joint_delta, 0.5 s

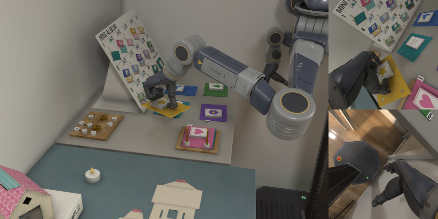R joints 2 -45 -4 142 2 -101 0, 102 -169 762, -65 4 -76, 76 7 -64, 96, tips 15 -12 123, 21 106 124, 4 106 125, -13 107 122, -28 104 102. L joints 71 67 -78 102 72 -69 -5, 491 263 887, 0 0 -100, -86 51 0, 29, tips 16 -18 107, 16 -77 108, 6 -45 63, -10 -43 56, -22 -42 51. Torso joints 510. Base. Camera 273 1249 1401, 19 -87 -46, -98 -21 0

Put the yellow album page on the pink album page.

R500499500499500502500500 L549492505494652449232485t500492498i501509498m500500500r500501500l500500500
